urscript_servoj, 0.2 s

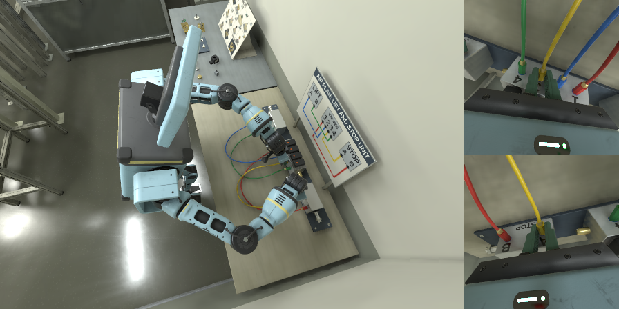R joints 100 44 -80 82 -111 74 -145, 637 -298 62, 33 1 -94, -6 100 -1, 14. L joints 111 -10 -101 52 -103 62 -107, 624 -122 60, 39 -16 -91, -6 98 -20, 14. Torso joints 439. Base. Camera 247 -503 1084, 10 42 -90, 98 -21 1
servoj([1.7472, 0.7694, -1.3927, 1.4324, -1.9308, 1.2966, -2.5248]) # right
rq_move(223) # right
servoj([1.9336, -0.1722, -1.7626, 0.9133, -1.7934, 1.0748, -1.8604]) # left
rq_move(223) # left
set_torso([0.439])
set_base([0.000, 0.000, 0.0000])

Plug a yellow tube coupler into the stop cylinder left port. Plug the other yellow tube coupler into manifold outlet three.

servoj([1.7433, 0.7788, -1.3920, 1.4498, -1.9478, 1.2819, -2.5091]) # right
rq_move(255) # right
servoj([1.9375, -0.1626, -1.7705, 0.9399, -1.8131, 1.0638, -1.8333]) # left
rq_move(255) # left
set_base([0.000, 0.000, 0.0005])
